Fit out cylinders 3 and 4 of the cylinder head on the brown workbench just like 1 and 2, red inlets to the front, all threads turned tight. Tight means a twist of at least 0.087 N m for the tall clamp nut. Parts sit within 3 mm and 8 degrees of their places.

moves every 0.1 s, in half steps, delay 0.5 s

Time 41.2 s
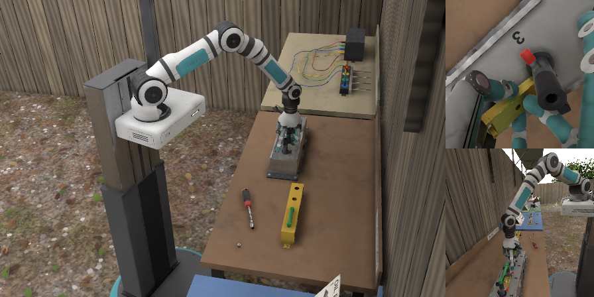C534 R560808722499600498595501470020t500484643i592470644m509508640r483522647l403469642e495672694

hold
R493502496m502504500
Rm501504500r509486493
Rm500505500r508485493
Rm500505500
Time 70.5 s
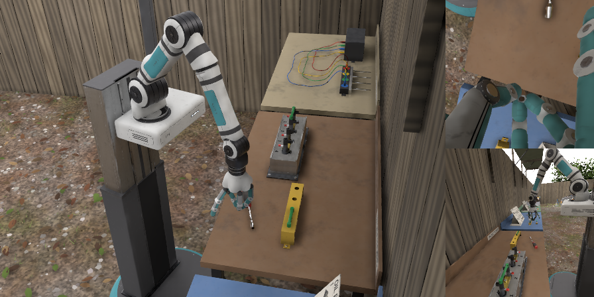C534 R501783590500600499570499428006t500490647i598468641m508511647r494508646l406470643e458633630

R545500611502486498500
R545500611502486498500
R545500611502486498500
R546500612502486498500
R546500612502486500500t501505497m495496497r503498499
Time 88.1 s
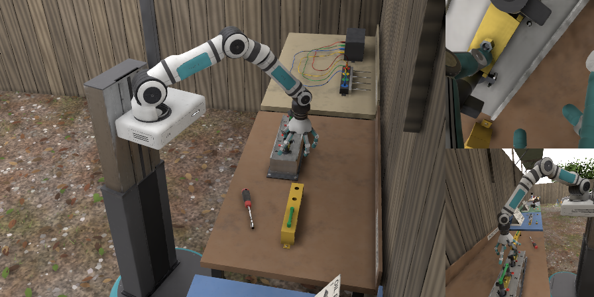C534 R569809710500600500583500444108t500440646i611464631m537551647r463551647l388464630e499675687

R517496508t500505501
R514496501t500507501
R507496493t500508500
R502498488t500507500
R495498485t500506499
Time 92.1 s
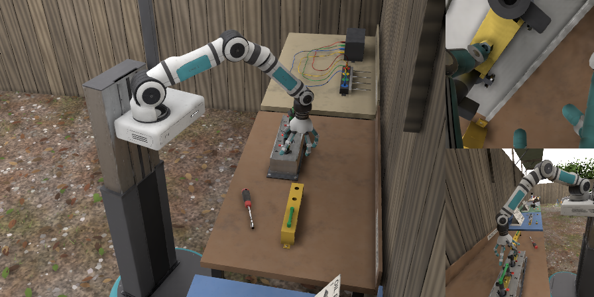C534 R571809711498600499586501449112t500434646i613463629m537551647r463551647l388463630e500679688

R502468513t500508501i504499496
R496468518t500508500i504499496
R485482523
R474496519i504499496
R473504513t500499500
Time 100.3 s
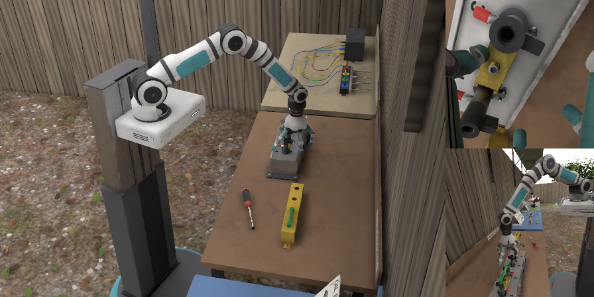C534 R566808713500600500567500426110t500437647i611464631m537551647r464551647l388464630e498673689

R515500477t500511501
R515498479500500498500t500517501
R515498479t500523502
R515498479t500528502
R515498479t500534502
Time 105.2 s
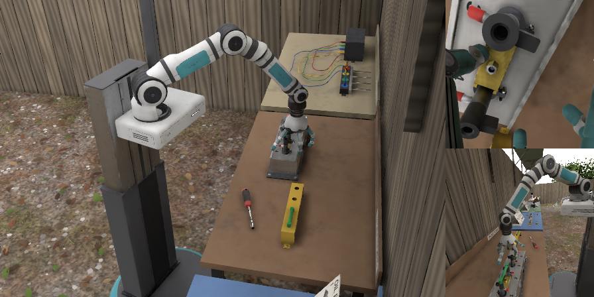C534 R566808713500600500564500423110t500437646i613463629m537551647r464551647l388464630e498673689

R511498476t500518502
R511498478t500524502
R513500478500498500500t500529502
R513500476t500535501
R513500476t500539501
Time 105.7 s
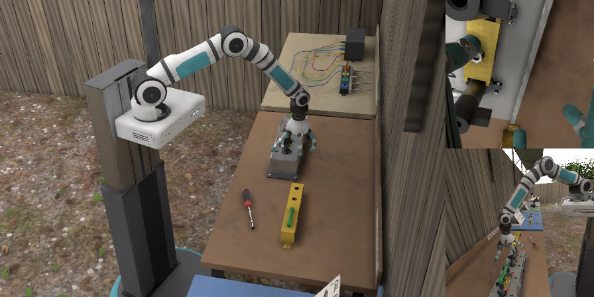C534 R568809708500600500558500419120t500422645i613463629m537551647r464551647l388464630e499674686

Rt500545500
Rt500549499
Rt500552498
Rt500554497
R513498476
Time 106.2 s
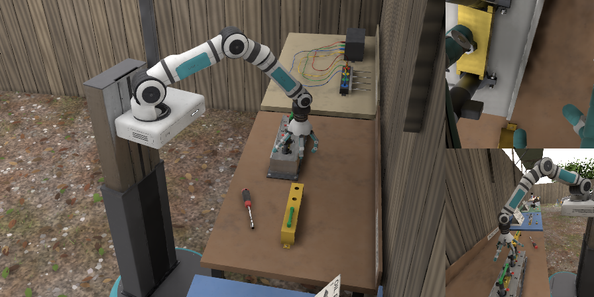C534 R569809706499600501558501419125t500415644i613463629m537551647r464551647l388464630e500675685

hold
hold
R518500473
R520500473
hold
R505502476t500527497
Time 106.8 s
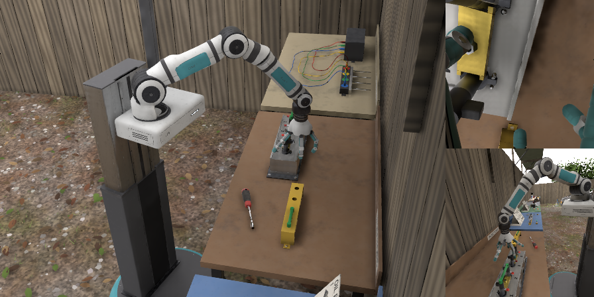C534 R569809707499600501558502418123t500416644i613463629m537551647r464551647l388464630e500675685

Rt500482503
Rt500473505
Rt500476503
hold
hold
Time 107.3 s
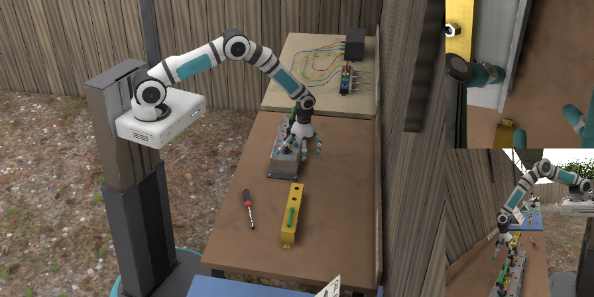C534 R573809701500600501557501418090t500466642i613463629m537551647r464551647l388464630e501676682

R499486504500490500500
R500474512500480500500
R494472521500478498500
R484480529500478500500
R476490536500478500500
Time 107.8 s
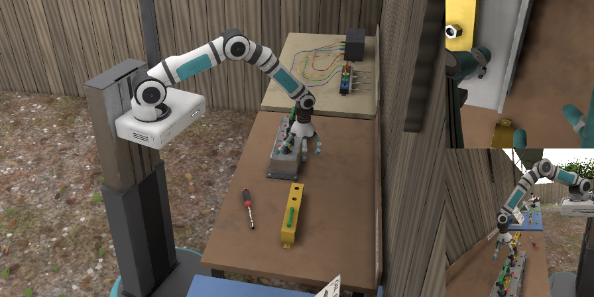C534 R572809703500600500559500419109t500438647i613463629m537551647r464551647l388464630e501676683

R474496538500478500500
R477504532500476500500
R485508521500478500500
R489508512500488500500
R493504505
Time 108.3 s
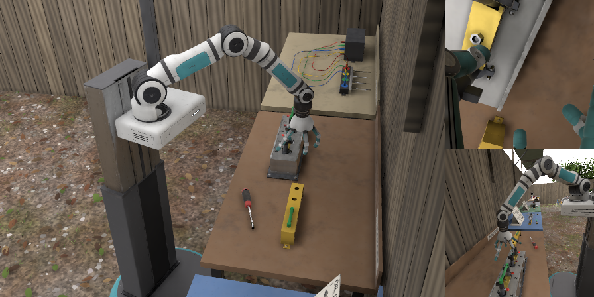C534 R570805710500600500574500432109t500437647i613463629m537551647r464551647l388464630e498672687

hold
hold
hold
R501504506500480498500
R506508511500464498500
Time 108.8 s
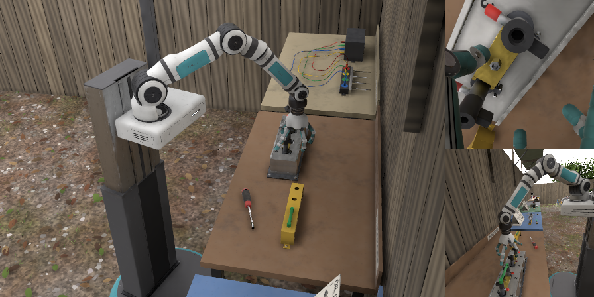C534 R567807715500600500583500444109t500437647i613463629m537551647r464551647l388464630e497673690

R511508508500466500500
R516506501500476500500
R521502496
R524500493500498500500
R528498492
R530498492t500509500
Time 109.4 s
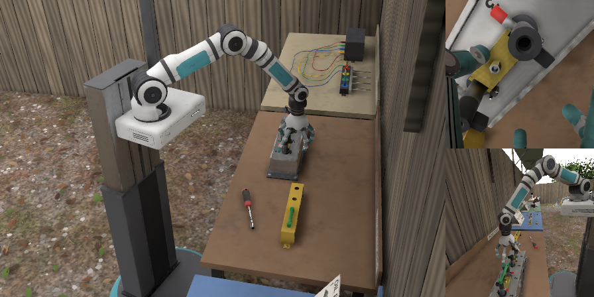C534 R568808717500600500591500458109t500437647i613463629m537551647r464551647l388464630e498675691

R528498493t500515501
R526496493t500521502
R524496493t500527502
R524496493t500533502
R528496493t500538501
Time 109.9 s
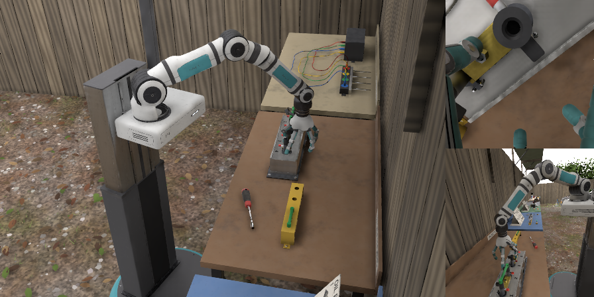C534 R573809716499600500594501466119t500424645i613463629m537551647r464551647l388464630e500681690

R530496492t500542500
Rt500547499
Rt500551498
Rt500553498
Rt500554497
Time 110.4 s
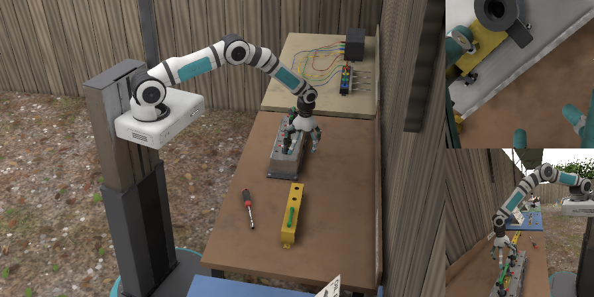C534 R575810716498600500594502466124t500416644i613463629m537551647r464551647l388464630e501684689

hold
R530494492
R532494494
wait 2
Rt500516498
Rt500479504
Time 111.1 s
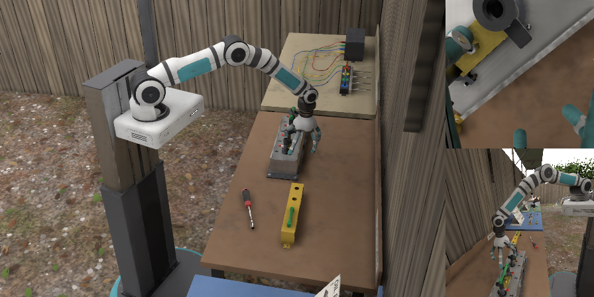C534 R575810716497600500594503467124t500416644i613463629m537551647r464551647l388464630e502685689

Rt500472505
Rt500479502
R494498501t500490500
R493498503
R493498505
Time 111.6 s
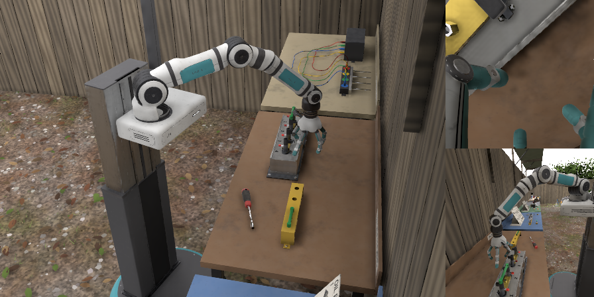C534 R581810714500600500594500465095t500458644i613463629m537551647r464551647l388463630e502685688

R493496503
hold
hold
hold
R493486496500506500500
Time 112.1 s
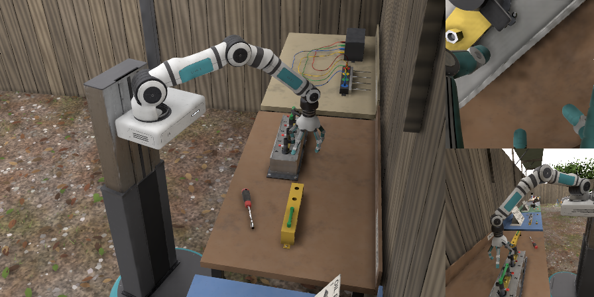C534 R579809716500600500594500465109t500437646i613463629m537551647r464551647l388463630e502684689

R487474493500512500500
R475472493500516500500
R464480495500516500500
R457488501500516500500
R454496505500516500500
R460504504500516500500
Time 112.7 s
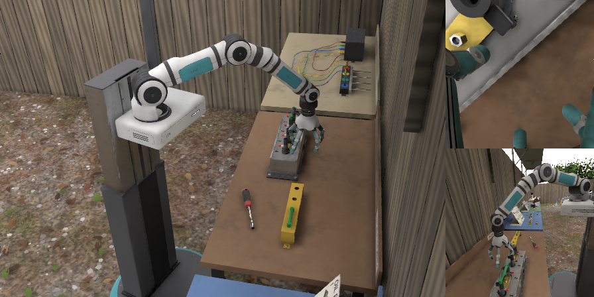C534 R578807715500600500592500461109t500437646i613463629m537551647r464551647l388463630e501681689

R471510502500514500500
R483508503500510500500
R491504502
hold
hold
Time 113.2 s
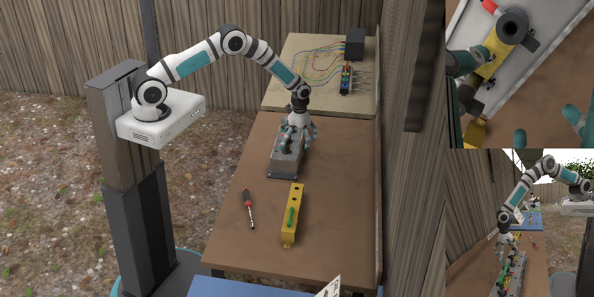C534 R568805715500600500586500449109t500437646i613463629m537551647r464551647l388463630e497673689

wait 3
R501498496
R503498495
R503498495
hold
hold
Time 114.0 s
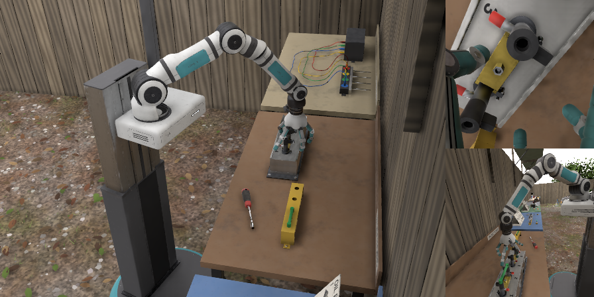C534 R566806716500600500583500444109t500437646i613463629m537551647r464551647l388463630e497672690

R498498502500496500500
R501504506500480500500
R504510511500466500500
R511510508500468500500
R518506502500476498500
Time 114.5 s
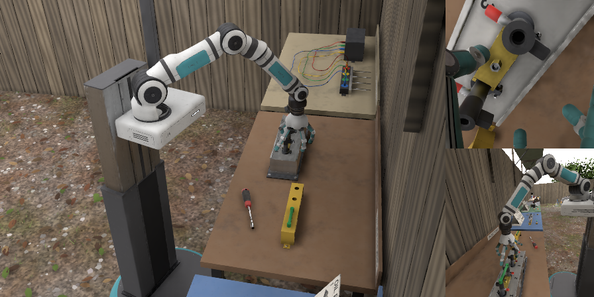C534 R567807715500600500583500444109t500437646i613463629m537551647r464551647l388463630e497673690

R521500496
R522498492
R527498489500500500500
R529500490t500509501
R526498491t500515501
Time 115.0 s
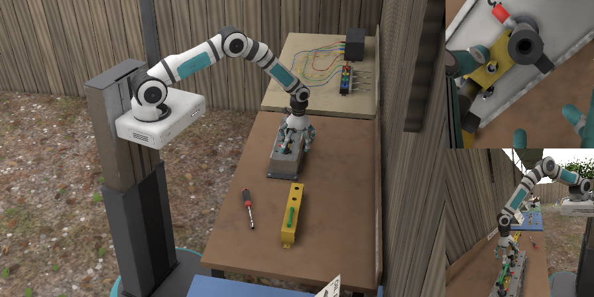C534 R569809717500600500593500463109t500437646i613463629m537551647r464551647l388463630e498676691

R524496491t500521502
R524496491t500526502
R524496491t500532502
R526496491t500537502
R529496490t500542501
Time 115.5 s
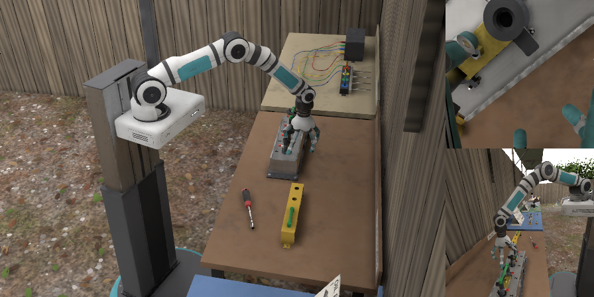C534 R574809716499600500594501466121t500420645i613463629m537551647r464551647l388463630e501682690

Rt500546500
Rt500551498
Rt500554497
Rt500554497
R529496490
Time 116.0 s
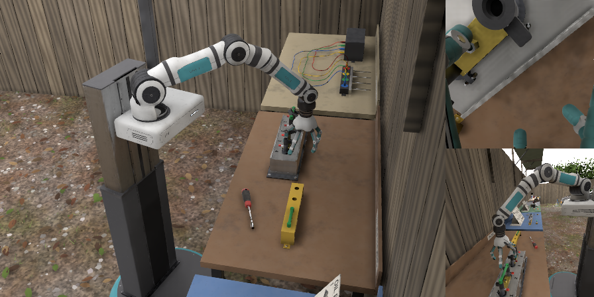C534 R575810716498600500594502466124t500415644i613463629m537551647r464551647l388463630e501684689

hold
hold
R533496490
R537494491
hold
hold
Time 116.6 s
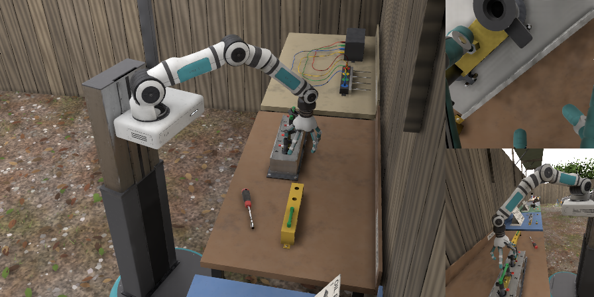C534 R575810716497600500594503466123t500416644i613463629m537551647r464551647l388463630e502685689

R536494493
R536494495
R536494495
R507504493t500504499
R497494504t500477504
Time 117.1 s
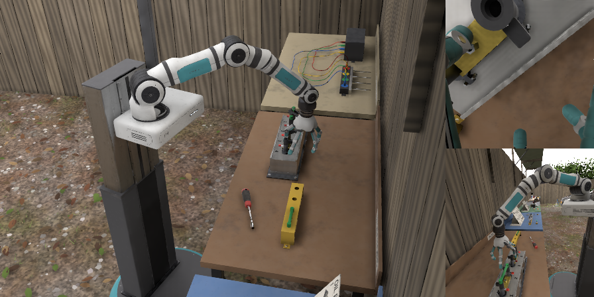C534 R575810716496600500594503467124t500416644i613463629m537551647r464551647l388463630e502686689

R494492507t500473505
R496494507t500482502
R499496506t500491500
R494486499500506500500
R485474493500514500500
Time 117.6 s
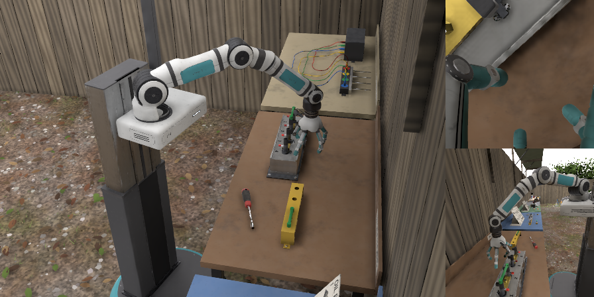C534 R582810715499600500594501465093t500461643i613463629m537551647r464551647l388463630e503687689

R472472488500516498500
R458480487500516500500
R451490492500516500500
R450498496500516500500
R457504499500516500500
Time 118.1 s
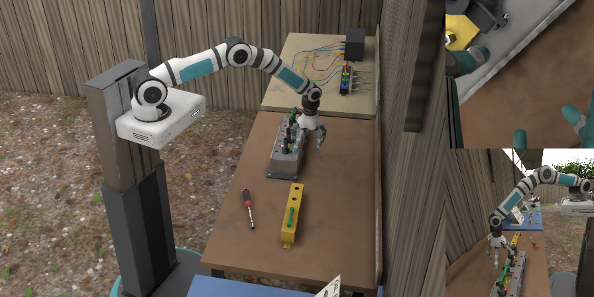C534 R580807716500600500592500461110t500437647i613463629m537551647r464551647l388463630e501684689

R471508502500514500500
R483508503500508500500
R491504502
R496500501
hold
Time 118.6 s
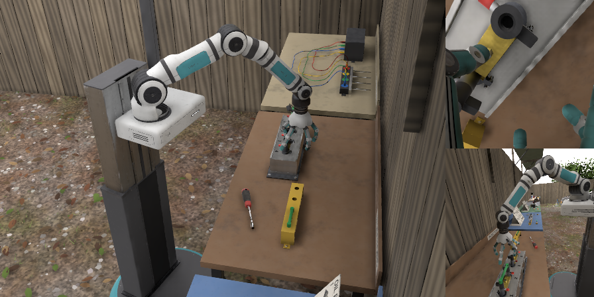C534 R569805715501600500585499447110t500437646i613463629m537551647r464551647l388463630e497673689

hold
R496468497t500504500m498497500r501497500l499500499
R496438491t500508500m496495500r503494500
R491416463500498500500t500511500m494492500r506492500
R487412434500494502500t500511500m493491500r507491500
R483436405500492500500t500511500m493490500r507491500
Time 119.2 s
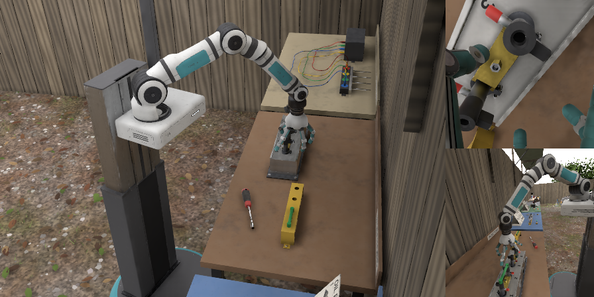C534 R567807715500600500583500444110t500437646i613463629m537551647r464551647l388463630e497673690

R479470383500490500500t500511500m493490500r507490500
R479490373500488502500t500512500m493490500r507490500
R479498373500488502500t500512500m493490500r507490500
R479498373498488500500t500512500m493490500r507490500
R477498375498488500500t500511500m493490500r507490500
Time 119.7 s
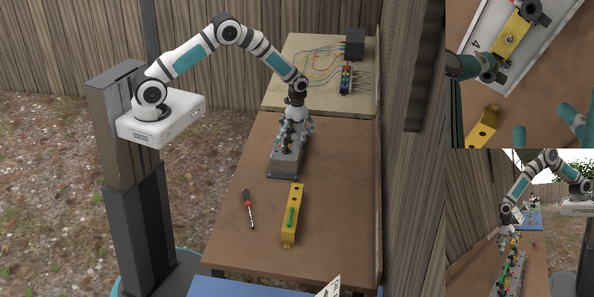C534 R565789705501600500585500447088t500449647i613463629m531543647r469543647l389464631e491657681

R477498375498490500500t500511500m493490500r507490500
R477498373500490500500t500501499m498497499r502497499
R479498373500488500500t500505498i498501502m497496498r503496498l500500499
R479498373498488500500t500501500i499500500m499498500r501498500l498499498
R477498373498490500500t500503501i500499500m498497501r503497501l498499498
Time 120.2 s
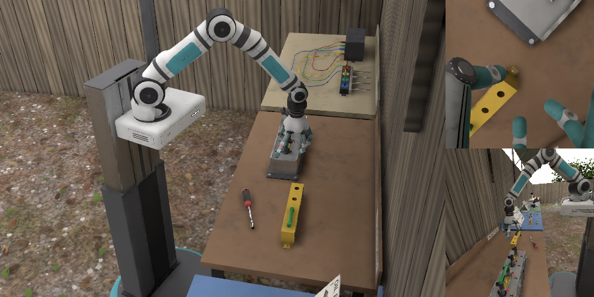C534 R560787671500600500590500457054t500466647i613463629m521529647r479529647l389464631e488650664

R477498375498490500500t500502501i501500499m498497501r502497501
R478510377498488502500t500501499m499499499r501499499
R481526384498490502500t500505498i497501502m497496498r503496498l501500500
R485554415498492500500t500501500i501500500m499499499r501499499l499500499
R490576451t500503499i499500501m498497499r502497499l500500499
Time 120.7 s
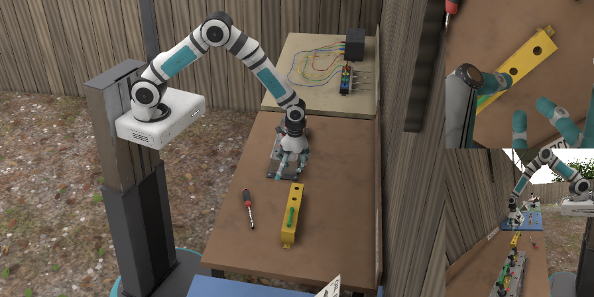C534 R555787639500600501594500466037t500474645i612464630m516522646r484522646l390465632e486649650

R494570480t500504498i497501503m497496498r503496498l501500500
R497552495t500506497i494502505m496495497r504494497l504501503
R496542499t500505498i494502505m497496498l505502504
R496542499i494502505r502497499l504502503
R498542500i494502505l502501502
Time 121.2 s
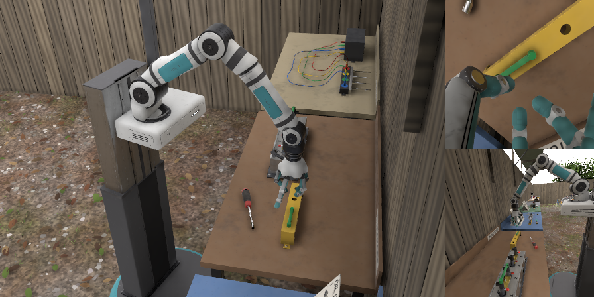C534 R549796607500600500597500475029t500478646i612464630m513518646r487518646l390464632e488658633

R498542502t500494504i507498494m504505504r496506504l489496491
R498536502
R498528500t500494503m503505503l490497492
R496514499l496499496
R496504499r499501500l497499497
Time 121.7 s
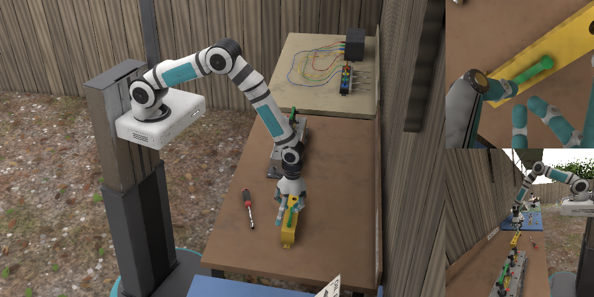C534 R549811605500600500597500475016t500484643i605466636m510513643r491513643l400468640e493667630

hold
hold
R500496500t500502500m499498500r501498500
R500498502t500505500m497495500r503496500
R500498502
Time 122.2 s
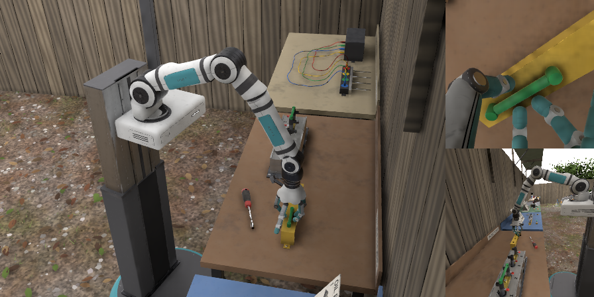C534 R549819606500600500597500475029t500477646i612464629m513519647r487518647l390464631e495672629

Rt500505500m497495500r503496500
Rt500505500m496495500r503496500
Rt500505500m496495500r503496500
Rt500505500m496495500r503495500
Rt500505500m496495499r503495499
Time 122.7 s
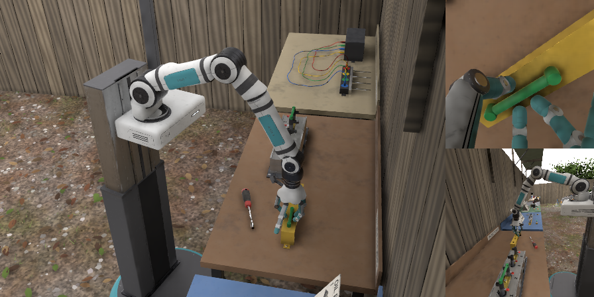C534 R549819606500600499597500475023t500481647i613464629m511516647r488516647l387463629e495672629

Rt500500499m499499499r504495500
Rt500504498m497495497r503497498
Rt500510493i496501504m494491493r506493494l504501504
Rt500517490i494502505m491487491r508490491l506502505
Rt500517489m491487491r508489491
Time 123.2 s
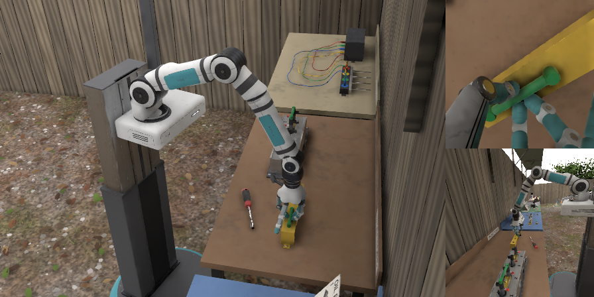C534 R550818606500600499597500475011t500486647i613464629m508511648r492511647l387463629e495672629

Rt500516490i494502505l506502505
Ri494502505l506502505
R498492500i494502505r507489492l506502505
R498468500i494502504l506502504
R496442507i494502504m492487491l506502504
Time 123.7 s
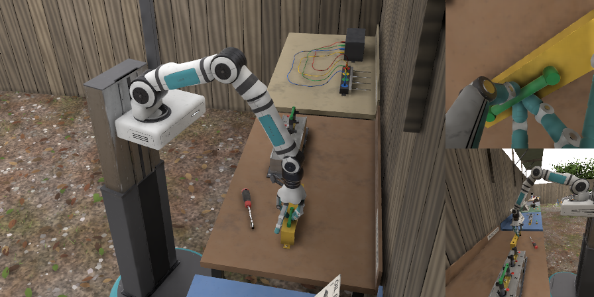C534 R550819606500600500597500475007t500487646i608465634m506509647r493510646l392465634e495672629

R499424536i494502504
R502422572i493502504m493487491l505502503
R504440601
R505462615
R506472622i497501501m493487492l504501502
